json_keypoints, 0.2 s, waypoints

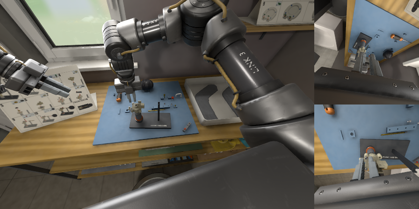R 516 0 1005, -2 1 -100, -4 -100 -1, 13. L 505 233 1127, 0 -56 -83, 100 0 0, 18. Base. Head -16 50. Camera 125 -21 1399, 62 -18 -76, -28 -96 0
{"right": {"points": [518.0, -1.7, 1125.0, 516.8, 15.8, 1005.2, 515.6, -16.8, 1004.9]}, "left": {"points": [505.3, 300.1, 1226.3, 524.1, 232.6, 1127.1, 486.4, 232.6, 1127.2]}, "base": [0.0, 0.0, 0.000], "head": [-0.280, 0.865]}

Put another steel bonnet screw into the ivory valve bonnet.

{"right": {"points": [520.6, -10.4, 1142.6, 519.4, 8.6, 1022.8, 517.9, -27.0, 1022.5]}, "left": {"points": [504.9, 300.0, 1226.5, 523.7, 232.4, 1127.3, 486.0, 232.4, 1127.3]}}
